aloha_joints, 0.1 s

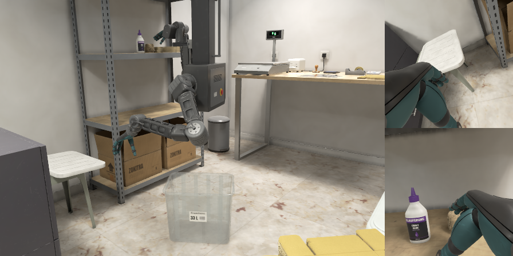R joints 85 38 1 90 38 -103 42, 555 -436 1191, 63 42 -66, 75 -54 37, 96, tips 15 -12 123, 21 106 124, 4 106 125, -13 107 122. L joints -48 33 31 140 39 -62 10, 319 395 554, 0 0 -100, -100 0 0, 96, tips 15 12 123, 21 -106 124, 4 -106 125, -13 -107 122. Torso joints 44. Base. Camera -682 1738 1101, 39 -89 -24, -92 -40 -2
[-0.831, 0.584, 0.535, 2.438, 0.680, -1.074, 0.166, 1.00, 0.015, 0.012, 0.123, 0.021, -0.106, 0.124, 0.004, -0.106, 0.125, -0.013, -0.107, 0.122, 1.475, 0.655, 0.024, 1.572, 0.660, -1.796, 0.738, 1.00, 0.015, -0.012, 0.123, 0.021, 0.106, 0.124, 0.004, 0.106, 0.125, -0.013, 0.107, 0.122, 0.044, 0.000, 0.000, 0.000]

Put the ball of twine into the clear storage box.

[-0.830, 0.584, 0.535, 2.439, 0.680, -1.075, 0.167, 1.00, 0.015, 0.012, 0.123, 0.021, -0.106, 0.124, 0.004, -0.106, 0.125, -0.013, -0.107, 0.122, 1.578, 0.697, -0.077, 1.439, 0.613, -1.772, 0.614, 1.00, 0.015, -0.012, 0.123, 0.021, 0.106, 0.124, 0.004, 0.106, 0.125, -0.013, 0.107, 0.122, 0.043, 0.000, 0.000, 0.000]
